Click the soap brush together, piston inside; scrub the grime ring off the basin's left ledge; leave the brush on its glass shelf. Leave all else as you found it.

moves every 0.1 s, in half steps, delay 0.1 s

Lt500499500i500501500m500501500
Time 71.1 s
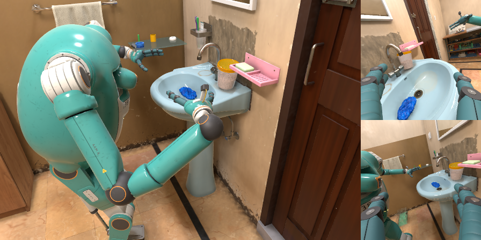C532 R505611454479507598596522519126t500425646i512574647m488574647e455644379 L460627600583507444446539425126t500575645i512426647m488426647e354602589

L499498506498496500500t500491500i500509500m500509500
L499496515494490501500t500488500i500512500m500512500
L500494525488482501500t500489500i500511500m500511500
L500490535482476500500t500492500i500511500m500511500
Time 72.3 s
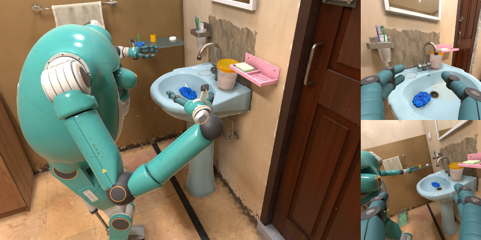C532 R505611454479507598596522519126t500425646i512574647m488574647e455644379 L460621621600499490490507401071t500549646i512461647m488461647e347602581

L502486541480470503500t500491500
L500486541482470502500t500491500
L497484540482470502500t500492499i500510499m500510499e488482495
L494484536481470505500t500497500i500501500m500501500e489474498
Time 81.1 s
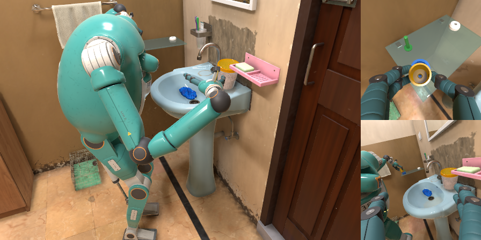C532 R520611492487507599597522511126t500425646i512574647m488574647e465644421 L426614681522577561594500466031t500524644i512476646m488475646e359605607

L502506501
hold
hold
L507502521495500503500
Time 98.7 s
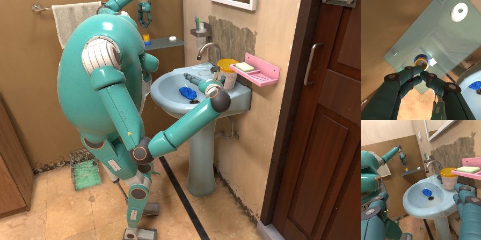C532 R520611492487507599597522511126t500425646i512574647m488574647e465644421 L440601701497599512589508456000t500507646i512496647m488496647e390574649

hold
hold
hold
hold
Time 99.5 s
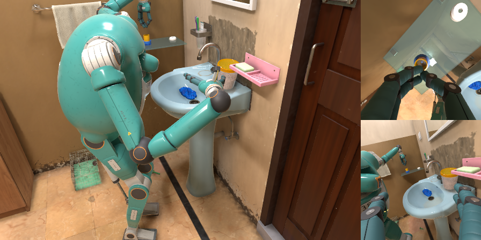C532 R520611492487507599597522511126t500425646i512574647m488574647e465644421 L440601701497599512589508456000t500507646i512496647m488496647e390574649

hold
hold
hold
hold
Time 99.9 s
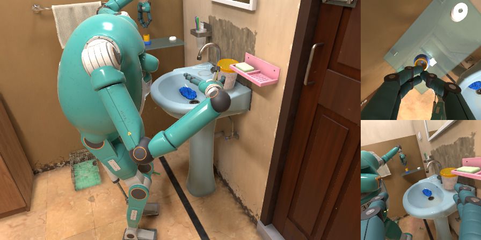C532 R520611492487507599597522511126t500425646i512574647m488574647e465644421 L440601701497599512589508456000t500507646i512496647m488496647e390574649

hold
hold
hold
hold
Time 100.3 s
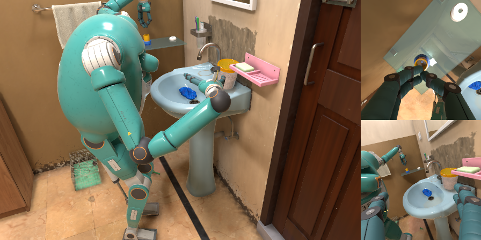C532 R520611492487507599597522511126t500425646i512574647m488574647e465644421 L440601701497599512589508456000t500507646i512496647m488496647e390574649

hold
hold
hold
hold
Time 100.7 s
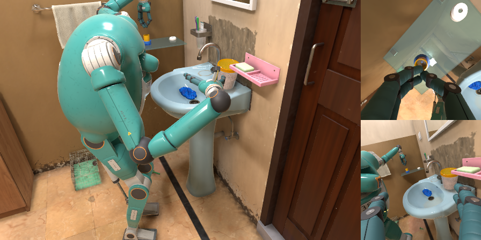C532 R520611492487507599597522511126t500425646i512574647m488574647e465644421 L440601701497599512589508456000t500507646i512496647m488496647e390574649

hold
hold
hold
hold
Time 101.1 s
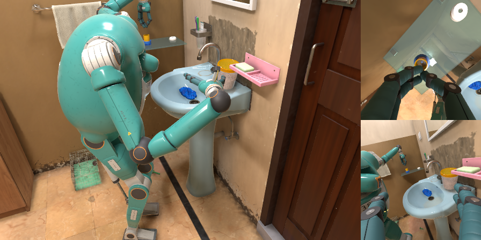C532 R520611492487507599597522511126t500425646i512574647m488574647e465644421 L440601701497599512589508456000t500507646i512496647m488496647e390574649

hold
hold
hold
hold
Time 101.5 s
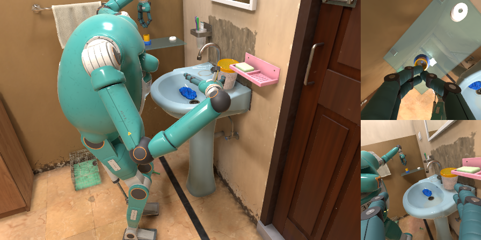C532 R520611492487507599597522511126t500425646i512574647m488574647e465644421 L440601701497599512589508456000t500507646i512496647m488496647e390574649

hold
hold
hold
hold
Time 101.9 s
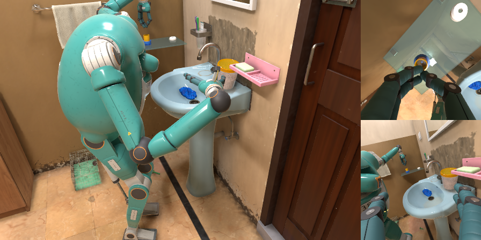C532 R520611492487507599597522511126t500425646i512574647m488574647e465644421 L440601701497599512589508456000t500507646i512496647m488496647e390574649

hold
hold
hold
hold
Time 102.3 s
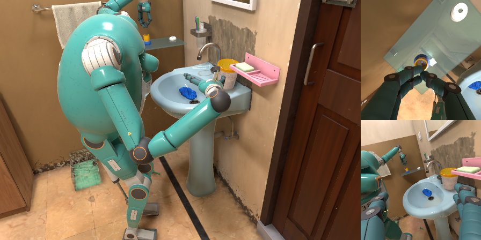C532 R520611492487507599597522511126t500425646i512574647m488574647e465644421 L440601701497599512589508456000t500507646i512496647m488496647e390574649

hold
hold
hold
hold
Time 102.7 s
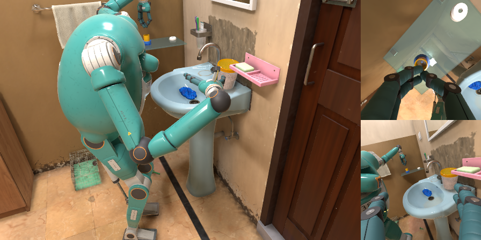C532 R520611492487507599597522511126t500425646i512574647m488574647e465644421 L440601701497599512589508456000t500507646i512496647m488496647e390574649

hold
hold
hold
hold
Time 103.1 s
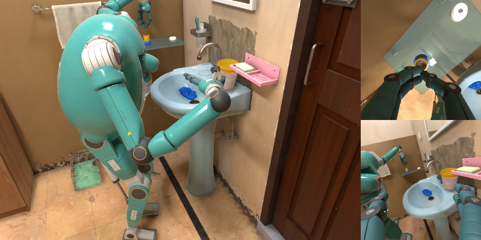C532 R520611492487507599597522511126t500425646i512574647m488574647e465644421 L440601701497599512589508456000t500507646i512496647m488496647e390574649

hold
hold
hold
hold
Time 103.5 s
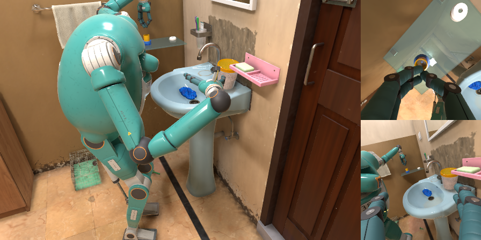C532 R520611492487507599597522511126t500425646i512574647m488574647e465644421 L440601701497599512589508456000t500507646i512496647m488496647e390574649

L514504482500506500500t500501500i500499500m500499500
L529508460498514499500t500507500i500492500m500492500
L546512437498524499500t500514500i500484500m500484500
L557516422498530499500t500515500i500482500m500482500e500512500
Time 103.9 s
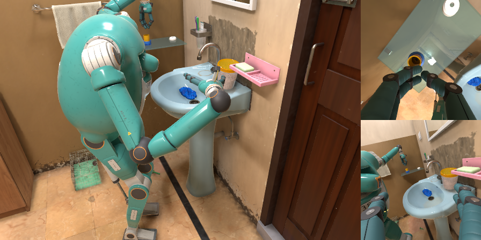C532 R520611492487507599597522511126t500425646i512574647m488574647e465644421 L444602695499599512586507449001t500510646i512493647m488493647e390575649

L564518414497532497500t500511500i500487500m500487500e498492499
L563518413495532497500e502488501
L563522413495530497500e514498507
L564528416495530497500
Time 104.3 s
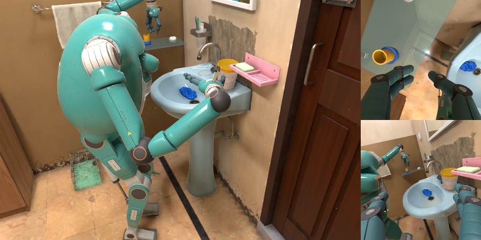C532 R520611492487507599597522511126t500425646i512574647m488574647e465644421 L458606676502599510571505430029t500523646i512478647m488478647e390575649

L563532419495530497500
L561536419495530497500
L559542420497530497500
L557544422497528497500
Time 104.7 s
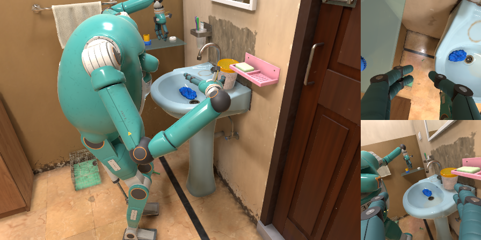C532 R520611492487507599597522511126t500425646i512574647m488574647e465644421 L471614659505600506554502416030t500524646i512477647m488477647e395577651

L546538437497522497500
L533528457498516499500
L515514478498508499500
L504504493
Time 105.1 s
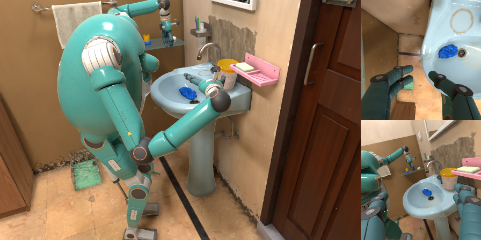C532 R521611492487507599597522511126t500425646i512574647m488574647e465644421 L480621646507600504541501409030t500524646i512477647m488477647e402577654

hold
hold
B497500500
B487499500
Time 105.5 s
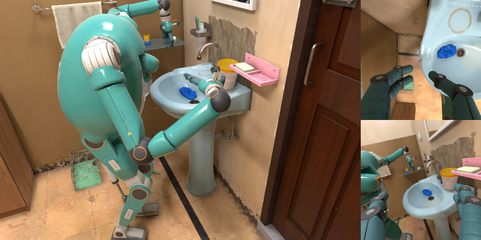C532 R520611492487507599597522511126t500425646i512574647m488574647e465644421 L480621646508600503541500409030t500524646i512477647m488477647e403577654

B473498500
B459496500
B448495500
B442495499
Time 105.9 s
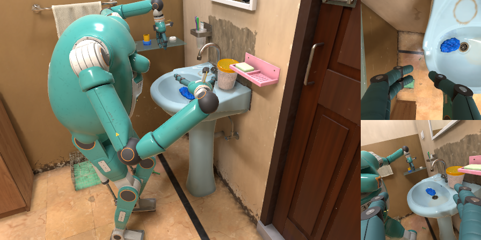C532 R504611491487507599597522511126t500425646i512574647m488574647e449644420 L464621645508600503541500409030t500524646i512477647m488477647e386577653

B440495499
B442495500
B447496500
B456497500
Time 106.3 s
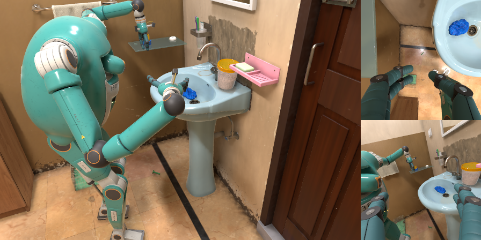C532 R481611489487507599597522511126t500425646i512574647m488574647e429644418 L441621643508600503541500409030t500524646i512477647m488477647e367577651

B468497500
B483498500
hold
hold
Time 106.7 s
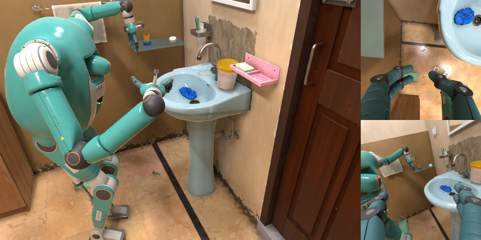C532 R469611488488507599597522511126t500425646i512574647m488574647e414644417 L429621642508600504540500409030t500524646i512477647m488477647e352577650

hold
hold
hold
hold
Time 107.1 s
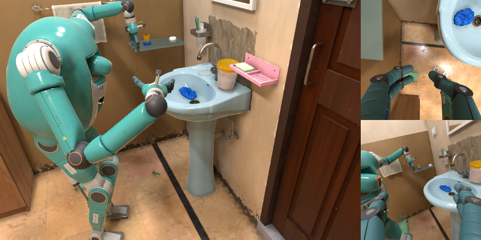C532 R470611488487507599597522511126t500425646i512574647m488574647e415644417 L430621642508600503540500409030t500524646i512477647m488477647e353577650

hold
hold
R500504500 L500504500
R500512500e501510494 L500510500e504516499
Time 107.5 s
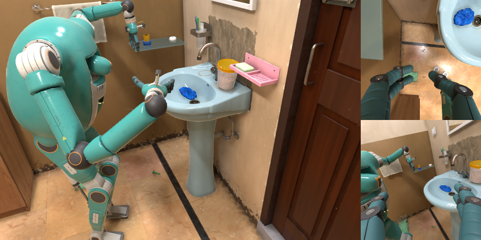C532 R470611488487507599597522511126t500425646i512574647m488574647e415644417 L430621642508600503540500409030t500524646i512477647m488477647e352577650

R500522500500500502500e501518487 L500518500500500502500e505528497
R500528500e503526487 L500524500e505536497
R500528500500500500500e505532488 L500528500e503540495
R500536500e507540488 L500536500e502546493
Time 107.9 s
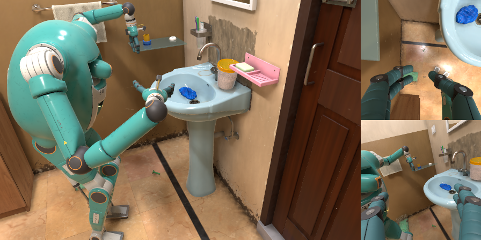C532 R470616488487507599597523511126t500425646i512574647m488574647e414648415 L430626642507600504541501409030t500524646i512477647m488477647e353582650

R500540500e507546486 L500540500500500500500e502552493
R500542500e505546486 L500544500e502554493
R500546500e502546489 L500550500e501554494
R500548500e500546492 L500548500e499550494
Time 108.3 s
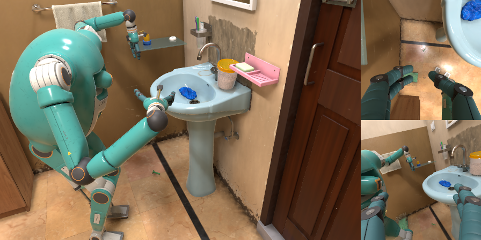C532 R470627488487507599597523511126t500425646i512574647m488574647e415660412 L430637642507600504540501409030t500524646i512477647m488477647e354595648

R500542500e504544493 L498542500e499544494
R500538500e504542491 L500540500e499544494
R500538500e504540491 L500540500e501544496
R500540500e502542493 L500540500e499542496
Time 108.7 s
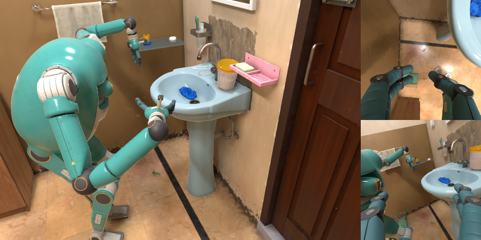C532 R470635488487507599597523511126t500425646i512574647m488574647e416667411 L430645642507600504541501409030t500524646i512477647m488477647e353603647

R500540500e503542495 L500540500e499540496
R500538500e503540495 L500538500e499540496
R500538500e502538493 L500540500e499540496
R500542500e501538494 L500542500e499540496
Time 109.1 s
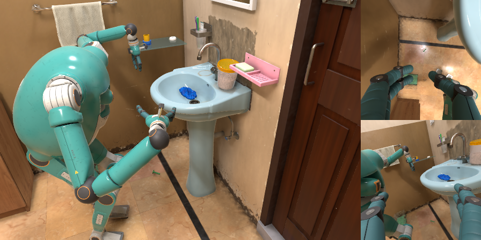C532 R470645488487507599597523511126t500425646i512574647m488574647e416678409 L430655642507600504541501409030t500524646i512477647m488477647e353614646

R500540500e501538496 L500540500e499540496
R500538500e501538496 L500538500e499538496
R500538500e501538496 L500538500e499536496
R500542500e499538496 L500542500e499538494
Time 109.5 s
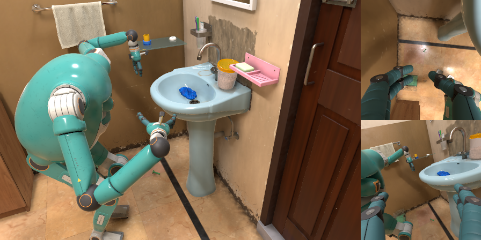C532 R470653488487507599597523511126t500425646i512574647m488574647e416684408 L430663642507600504541501409030t500524646i512477647m488477647e353620645

R500542500e499538496 L500542500e499538494
R500542500e501538496 L500542500e499538496
R502540500e503538495 L502540500e499538496
R502538500e503538495 L502540500e499538494
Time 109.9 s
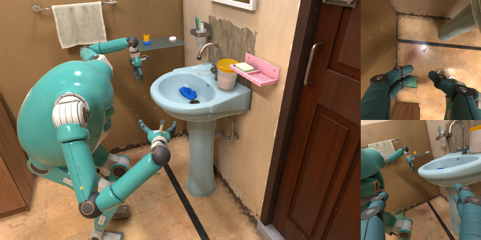C532 R470663488487507599597523511126t500425646i512574647m488574647e417694407 L430673642507600504540501409030t500524646i512477647m488477647e353631644

R500542500e501540496 L500542500e497538495
R500544500e501540496 L500542500e498540492
R500542500e501540494 L500540500e499540494
R500542500e501540496 L500542500e498540492
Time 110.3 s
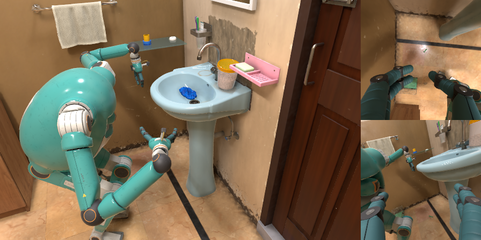C532 R470671488487507599597523511126t500425646i512574647m488574647e417701406 L430681642507600504540501409030t500524646i512477647m488477647e353637643

R500542500e501540496 L500542500e498538492
R500540500e503540495 L502540500e498536492
R502542500e502542493 L500542500e498538492
R502544500e502542493 L500544500e498540490
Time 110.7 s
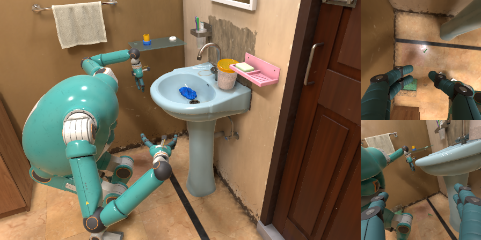C532 R470681488487507599597523511126t500425646i512574647m488574647e417712405 L430691642507600504540501409030t500524646i512477647m488477647e353647641

R500542502e502542493 L500542500e498540490
R500538502e504542493 L500538500e500538492
R500540500e504542493 L500540500e500540490
R500540500e504544493 L500542500e500540490
